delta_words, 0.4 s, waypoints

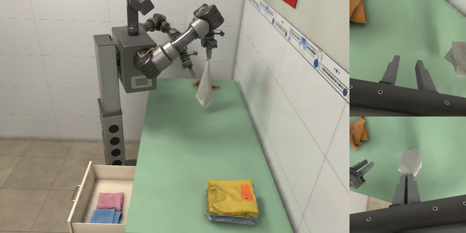R 232 669 1784, 11 99 13, 48 6 -88, 2. L 167 891 1985, 50 83 -26, 4 -32 -95, 32. Base. Camera 1838, 2 53 85, 100 -3 0

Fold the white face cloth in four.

R left 3 up 6 away 1 cw 17 close 2 L left 4 up 12 near 22 cw 11 tipright 11 B500500500
